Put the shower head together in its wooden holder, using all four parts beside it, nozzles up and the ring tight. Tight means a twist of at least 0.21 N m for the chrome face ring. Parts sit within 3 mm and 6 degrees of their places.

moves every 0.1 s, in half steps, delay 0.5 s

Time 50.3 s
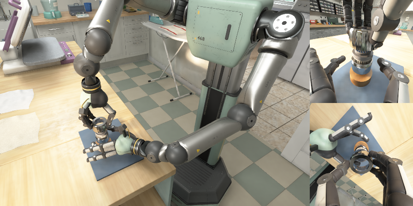C536 R449620382500600500400500505053t500464645i523527647m500535647r477526647e467518451 L450641381409512540541500591080t500550645i523397629m500452647r477398629e582612383

L504496502
R504498502
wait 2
R501498503 L504500502t500497500m500503500
R501502503 L504504502t500493500m500506500
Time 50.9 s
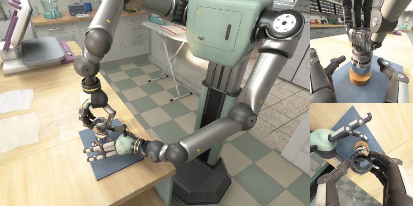C536 R449620382500600500400500505053t500464645i523527647m500535647r477526647e467519451 L451640381409512540541500591080t500550645i523397629m500452647r477398629e582612383

R499506502 L504508502t500490500m500510500
R500508500 L503510503m500505500
R502506501 L503510503t500499500m500505500
R503506503 L503506503t500500499
R503506503 Lm500501500
R503508503 Lt500493499i500501501m500509499r500501501
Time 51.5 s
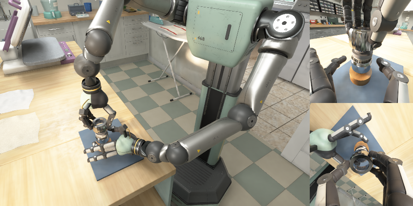C536 R449621382500600500400500505053t500464645i523527647m500535647r477526647e467519451 L451641381409512540541500591073t500546645i523397629m500456647r477398629e582612383

R502508501 Lt500499500i500500499m500501500r500500499
R502510501 Lt500498500i500500499m500503499r500500499
R504508502 Li500499499m500497500r500499499
R503508503
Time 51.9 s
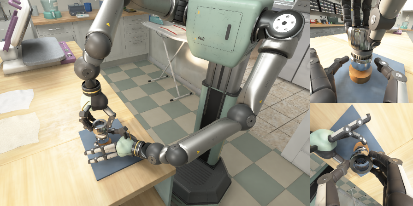C536 R448623382500600500400500505053t500464645i523527647m500535647r477526647e467520450 L451643382409512540541500591063t500542645i523397629m500462647r477398629e582612384

R501508503
R501508503
R502508501 Lm500499500
R504508502
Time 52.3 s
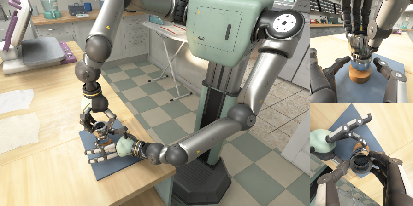C536 R449625382500600500400500505053t500464645i523527647m500535647r477526647e467522450 L451643382409512540541500591056t500540645i523398629m500465646r477399630e582612384

R503508503
R501508503
R501508503
hold
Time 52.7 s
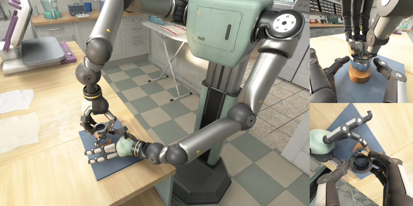C536 R448627382500600500400500505053t500464645i523527647m500535647r477526647e467523450 L451643382409512540541500591058t500540645i523397629m500463646r477397629e582612384

R503498503
hold
R502498501
hold
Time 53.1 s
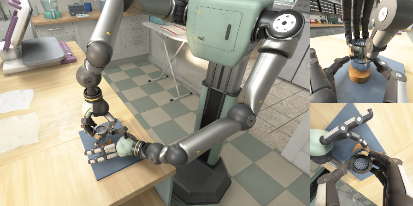C536 R448630382500600500400500505053t500464645i523527647m500535647r477526647e467524449 L451643382409512540541500591059t500540645i523397629m500463646r477397629e582612384

hold
hold
Lt500498500m500502500
Lt500495500m500505500
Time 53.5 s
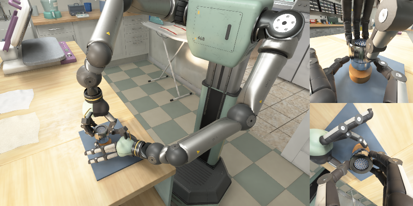C536 R448630382500600500400500505053t500464645i523527647m500535647r477526647e467524449 L451643382409512540541500591059t500540645i523397629m500463646r477397629e582612384

hold
Lt500495500m500505500
Lt500495500m500505500
Lt500495500m500501500
Lt500495500m500499500
Lt500495499i500502501m500510498r500501501
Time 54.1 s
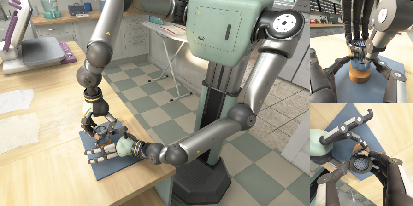C536 R448629382500600500400500505053t500464645i523527647m500535647r477526647e467524449 L451643382409512540541500591054t500537645i523397629m500466646r477397629e582612384

Lt500486496i500506505m500525493r500506505
Lt500478493i500506505m500536487
Lt500477493i500506505m500536486r500506505
Lt500476493i500506505m500536486r500506505
Li500507505r500506505
Li500507504r500507505
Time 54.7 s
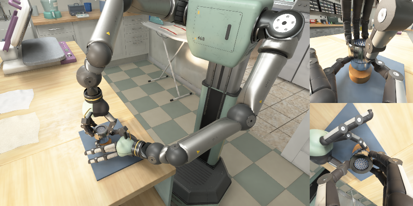C536 R448629382500600500400500505053t500464645i523527647m500535647r477526647e467524449 L451643382409512541541500591047t500532645i523398629m500468646r477397629e582612384

Li500507504r500506504
R503498503500504500500 Li500507504
R503498503500520500500 Li500507504r500504502
R501498503500542500500 Li500507504r500504502
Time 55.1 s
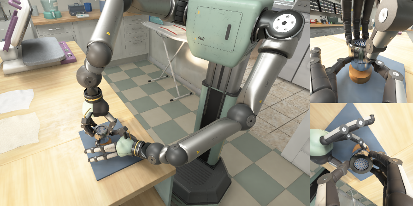C536 R448629382500600500400500505053t500464645i523527647m500535647r477526647e467524449 L451643382409512540541500591043t500531645i523405635m500470646r477404635e582612384

R501498503500572500500 Li500507503r500504502
R504498502500594500500 Lr500505502
R504498502500604500500
R504498502500606500500 Lr500505502
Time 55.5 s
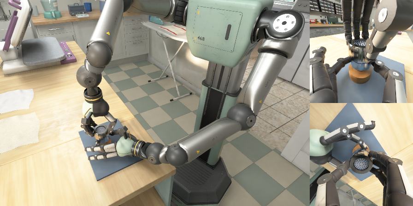C536 R449629382500600500400500508053t500464645i523527647m500535647r477526647e466525450 L451643382409512541541500591043t500531645i523414641m500470646r477412640e582612384

R504498502500606500500
R504498502502604501500
R504498502501606503500
R504498502499604502500e502512495
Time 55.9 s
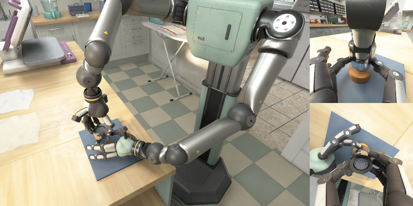C536 R448629382500600500416500554053t500464645i523527647m500535647r477526647e465528450 L451643382409512541541500591043t500531645i523422644m500470646r477417643e582612384

R503498503500604500500e501504498
R503498503500606500500e505502494
R504498502499604502500e505502494
R504498502499604502500e506504492
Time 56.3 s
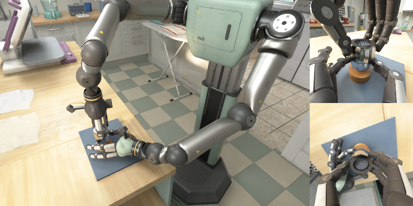C536 R448630382501600500480500598053t500464645i523527647m500535647r477526647e463534451 L451643382409512541541500591043t500531645i523423645m500470646r477421644e582612384

R501498503500604500500
R501498503499606502500e506504492
R501498503499606502500
R504498502499606502500e505502494
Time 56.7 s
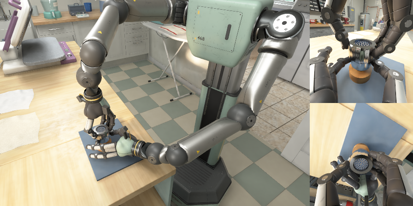C536 R449630382501600500557499582054t500464645i523527647m500535647r477526647e463535451 L451643382409512541541500591043t500531645i523423645m500470646r477421644e582612384

R501498503500606500500e505498494
R504498502500606500500e506504492
R504498502499604502500e506506492
R501498503501604503500e505504494
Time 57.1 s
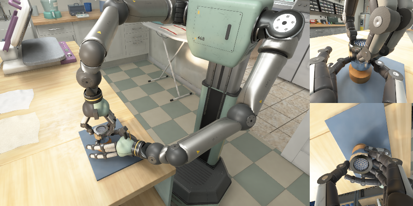C536 R449630382500600500600500507054t500464645i523527647m500535647r477526647e462536451 L451643382409512541541500591043t500531645i523423645m500470646r477421644e582612384

R501498503500604500500e505502494
R501498503500606500500e505502494
R503498503499606502500e506504492
R503498503499604502500e506506492
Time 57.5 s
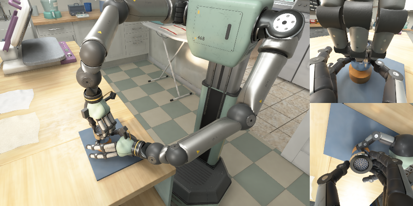C536 R449630382501600500581499441054t500464645i523527647m500535647r477526647e462535451 L451643382409512541541500591043t500531645i523423645m500470646r477421644e582612384

R503498503500606500500e506506492
R503498503500606500500t500513498i500492498m500494499r500493498
R503500503500606500500t500503500i500498500m500499500r500498500e503520493
R503500503500592500500t500499500i500501500m500501500r500501500
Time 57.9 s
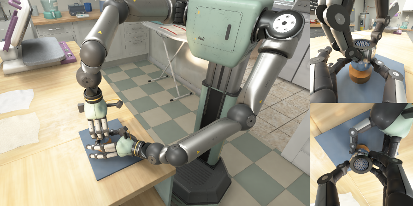C536 R448630382500600500514500401054t500464645i523527647m500535647r477526647e462535451 L451643382409512541541500591043t500531645i523423645m500470646r477421644e582612384

R504500502500552500500
Ri500501500m500501500r500501500
Rt500499500i500501500m500501500r500501500
R504498502t500497500i500504500m500504500r500504500
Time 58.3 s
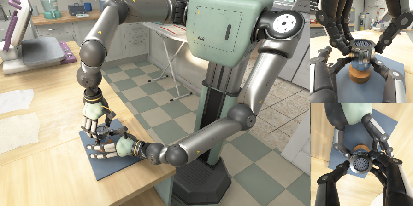C536 R448630382500600500439500421054t500463645i523527647m500535647r477526647e462537452 L451643382409512541541500591043t500531645i523423645m500470646r477421644e582612384

Rt500492500i500511500m500507500r500511500
Ri500512499r500514499
R501498503500488500500t500496500m500503500r500510499
R501498503500446500500t500499500
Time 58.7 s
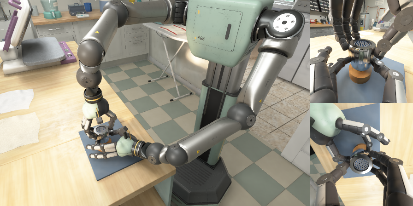C536 R448630382500600500411500454057t500461645i523528647m500537647r477527647e462539452 L451643382409512541541500591043t500531645i523423645m500470646r477421644e582611384

R504498502500408500500t500502500m500498500
R504496502500394500500e511478490
R504498502500394500500t500502500
R502498501500392500500
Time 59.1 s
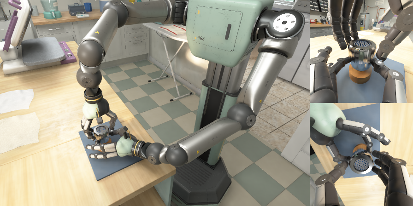C536 R448630382500600500411500454068t500456645i523537647m500542647r477536647e462539452 L451643382409512541541500591043t500531645i523423645m500470646r477421644e582612384

R501498503500390500500e514476489
R501496503500394500500
R503498503500394500500e508492493
R504498502501394498500e504504495
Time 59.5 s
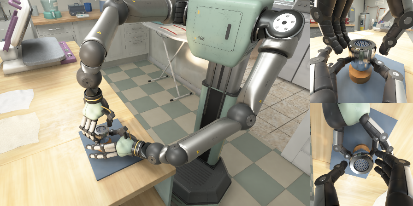C536 R449630382500600500452500412068t500456645i523541646m500542647r477541646e462535451 L451643382409512540541500591043t500531645i523423645m500470646r477421644e582612384

R503498503501392498500e502510495
R501498503500390500500
R501498503500390500500e505502494
R504498502500392500500e502510495
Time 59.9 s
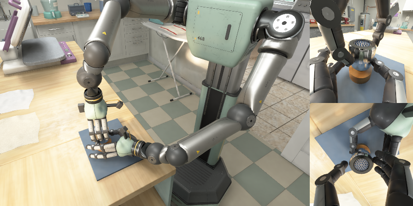C536 R449630382500600500532500405067t500457645i523541646m500541647r477541646e464529450 L451643382409512541541500591043t500531645i523423645m500470646r477421644e582612384

R503500503501394498500e502510495
R501498503501392498500e505504494
R501498503500390500500e502508496
R504498502498392499500
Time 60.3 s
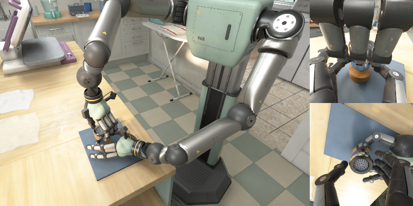C536 R449630382500600500591500459067t500457645i523541646m500541647r477541646e465529450 L451643382409512540541500591043t500531645i523423645m500470646r477421644e582612384

R504498502500394500500e505504494
R504496502500392500500e503512493
R501498503500392500500e502508495
R501500503500392500500e505502494
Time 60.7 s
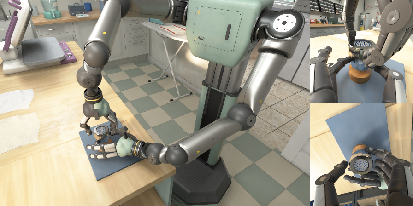C536 R449630382500600500592499539067t500457645i523541646m500541647r477541646e464529450 L451643382409512540541500591043t500531645i523423645m500470646r477421644e582612384

R503500503501392498500e506504492
R501498503501392498500e505504494
R502498501500392500500t500502500i500497500m500498500r500497500e504504495
R502498501500392500500t500505500i500495500m500495500r500495500e505504494
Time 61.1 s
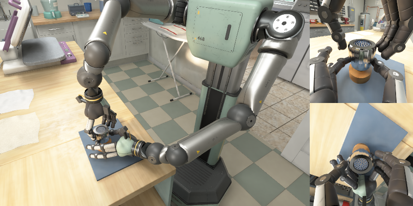C536 R449630382500600500534500594067t500457645i523541646m500541647r477541646e464530450 L451643382409512540541500591043t500531645i523423645m500470646r477421644e582612384

R502496501500394500500i500495500
R502496501498394499500t500505500i500495500m500495500r500495500
R503498503501400498500t500505500i500495500m500495500r500495500
R503498503500426500500t500505500i500495500m500495500r500495500
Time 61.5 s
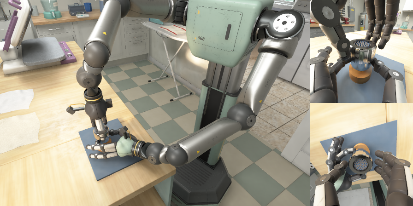C536 R448630382500600500454500589067t500457645i523541646m500541647r477541646e464529450 L451643382409512540541500591043t500531645i523423645m500470646r477421644e582612384

R502498501500456500500t500499500i500495500m500499500r500495500
R501498503500478500500t500499500i500495500r500495500
Ri500495500r500495500
Ri500495500r500495500
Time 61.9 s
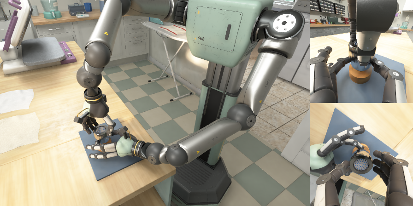C536 R448630382500600500404500526058t500461645i523537646m500537647r477537646e465527450 L451643382409512540541500591043t500531645i523423645m500470646r477421644e582612384

Ri500495500r500495500
R501498503500506500500i500495500r500495500
R503498503500522500500t500502500i500499500r500499500
R504498502500544500500t500510498i500497499m500495499r500497499
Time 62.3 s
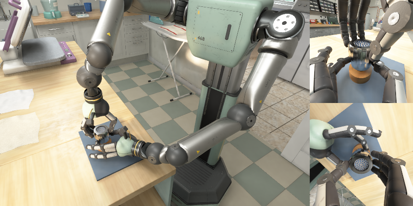C536 R449630382500600500401500487057t500461645i523531646m500536647r477531646e467524449 L451643382409512540541500591043t500531645i523423645m500470646r477421644e582612384

R504498502500574500500t500518496i500494498m500492498r500494498
R503500503500598500500t500520495i500492497m500490498r500491497
R503498503499606502500t500518496
R503498503499608502500t500519497i500490498m500488499r500489498
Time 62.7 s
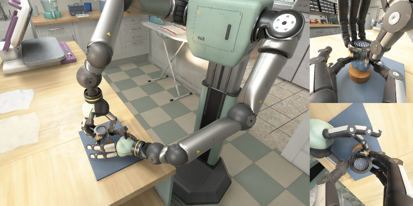C536 R448630382500600500401500488057t500460645i523527647m500536647r477526647e467524449 L451643382409512540541500591043t500531645i523423645m500470646r477421644e582612384

R504498502500608500500t500518496m500488498
R504498502500608500500
R504498502500606500500
R504498502500608500500e503518493
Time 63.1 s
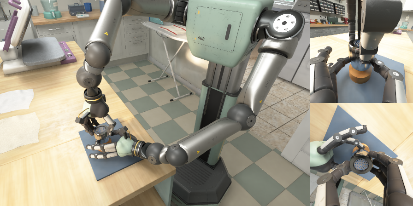C536 R449630382500600500408500540053t500463644i523526646m500535646r477526646e465528450 L451643382409512541541500591043t500531645i523423645m500470646r477421644e582612384

R504498502501608503500e506506492
R504498502501608503500e506504492
R504498502499608502500e506506492
R501498503500608500500e505502494
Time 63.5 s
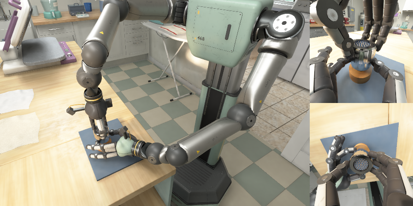C536 R449630382500600500467500594053t500463644i523526646m500534647r477526646e463534451 L451643382409512541541500591043t500531645i523423645m500470646r477421644e582612384

R501498503500608500500e505502494
R502498501499610502500e505502494
R504498502499610502500e506504492
R501498503499610502500e506506492
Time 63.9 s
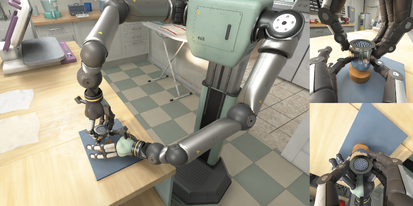C536 R449630382500600500547500588053t500463644i523526646m500534647r477526647e463536451 L451643382409512541541500591043t500531645i523423645m500470646r477421644e582612384

R501498503500610500500e506506492
R501498503500608500500e506506492
R503498503499608502500e506504492
R503498503501608503500e506506492
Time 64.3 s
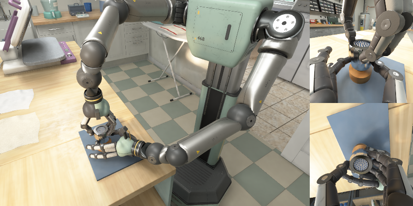C536 R449630382500600500597500526053t500463644i523526646m500534647r477526647e463535451 L451643382409512541541500591043t500531645i523423645m500470646r477421644e582612384

R501498503500608500500e506504492
R501498503500608500500e505502494
R503498503499608502500e505502494
R503498503501608503500e506504492
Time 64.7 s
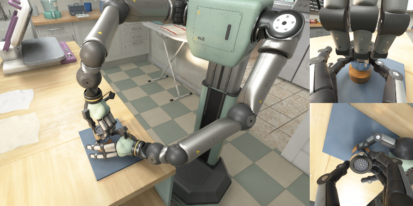C536 R449630382501600500584499446053t500463644i523526646m500534647r477526647e462536451 L451643382409512541541500591043t500531645i523423645m500470646r477421644e582612384

R503498503500608500500e506506492
R504498502500608500500t500512498i500494498m500493499r500493498e506508492
R503498503500610500500t500503500i500499500m500498500r500498500
R503498503500596500500t500499500i500501500m500501500r500501500
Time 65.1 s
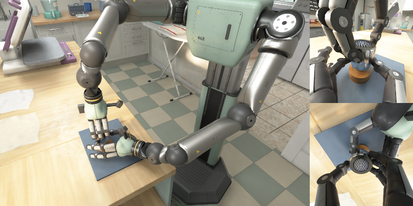C536 R448630382500600500507500400053t500463644i523526646m500534647r477526647e462535452 L451643382409512541541500591043t500531645i523423645m500470646r477421644e582612384

R503498503500554500500
Rt500499500i500501500m500501500r500501500
R504500502500502500500i500501500m500501500r500501500
Rt500497500i500504500m500504500r500503500
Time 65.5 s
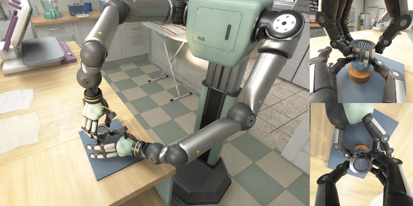C536 R448630382500600500440500420053t500463644i523526646m500534647r477526647e462536451 L451643382409512541541500591043t500531645i523423645m500470646r477421644e582612384

Rt500492500i500511500m500507500r500511500
Ri500515500m500506500r500514500
R503498503500478500500t500496500i500510500m500503500r500510500
R504498502500436500500t500499500m500499500
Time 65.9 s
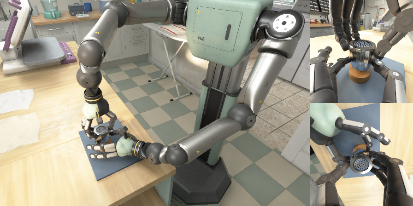C536 R448630382500600500411500454057t500461645i523527647m500536647r477528647e462539452 L451643382409512541541500591043t500531645i523423645m500470646r477421644e582612384

R502496501500404500500t500502500m500499500e512480488
R502496501500394500500
R501496503500392500500t500502500
R503498503500394500500e510478492
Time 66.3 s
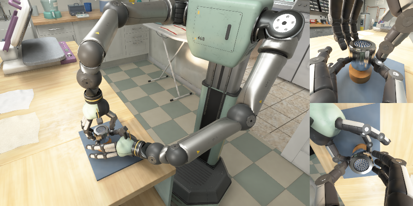C536 R448630382500600500411500454068t500456645i523537647m500542647r477537647e462539452 L451643382409512540541500591043t500531645i523423645m500470646r477421644e582612384

R501498503500392500500
R502498501501390498500t500501500
R504498502501392498500e508498493
R504498502498392499500e502506496
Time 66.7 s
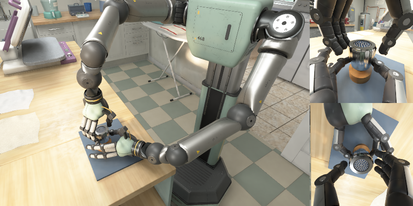C536 R448630382500600500456500410068t500456645i523541647m500541647r477541647e463535451 L451643382409512540541500591043t500531645i523423645m500470646r477421644e582612384

R501498503498394499500e502506496
R501498503500392500500e505504494
R503498503500392500500e503510493
R504498502500392500500
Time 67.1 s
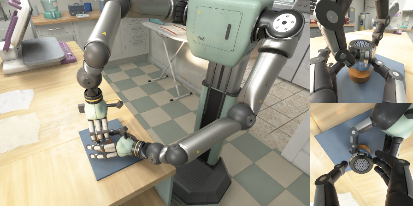C536 R449630382500600500535500407067t500456645i523541647m500541647r477541647e465530450 L451643382409512540541500591043t500531645i523423645m500470646r477421644e582612384

R501500503500392500500e506502492
R503498503500390500500e503510493
R503498503500394500500e502508495
R501498503500392500500e506504492
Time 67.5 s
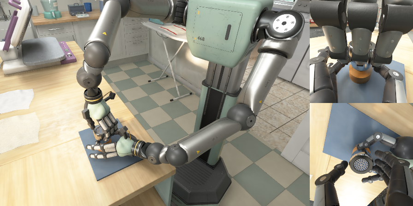C536 R449630382500600500593500463067t500457645i523541647m500541647r477541647e464530450 L451643382409512540541500591043t500531645i523423645m500470646r477421644e582612384

R501498503501390498500e506506492
R503498503500394500500e506504492
R504498502500394500500e504502495
R501496503500392500500e506502492
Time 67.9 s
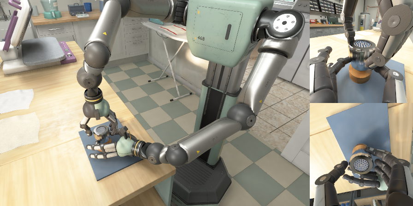C536 R449630382500600500590500543067t500457645i523541647m500541647r477541647e464530450 L451643382409512540541500591043t500531645i523423645m500470646r477421644e582612384

R501498503500392500500e506502492
R502498501501394498500e502510496
R504498502501392498500t500503500i500497500m500497500r500497500e502512495
R501498503500390500500t500505500i500495500m500495500r500495500e502508496
